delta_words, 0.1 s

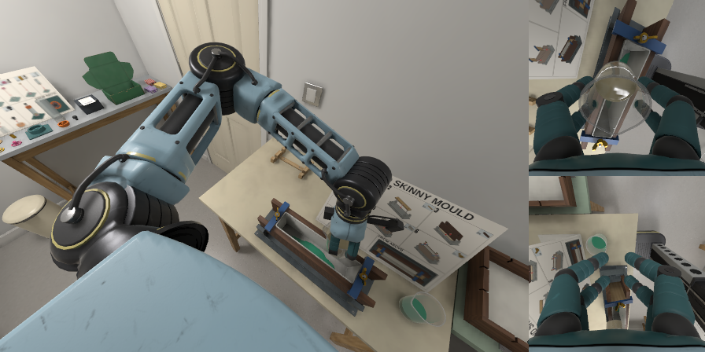R 448 396 -62, 0 100 0, -64 0 -77, 20, tips 19 -18 131, 19 18 131, -19 18 131, -19 -18 131. L 193 444 158, 17 98 -5, -34 1 -94, 55, tips 19 34 131, 19 -37 131, -19 -38 131, -19 34 131. Base. Head 39 51. Camera 1572, 0 78 63, 100 0 0

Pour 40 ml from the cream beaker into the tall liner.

R right 0 tipaway 0 open 1t500501500i500500500m500501500r500500500 L right 1 up 1 near 1 tipnear 5 tipright 12 close 15t500490499i500518497m500518497r500483496 B500500500
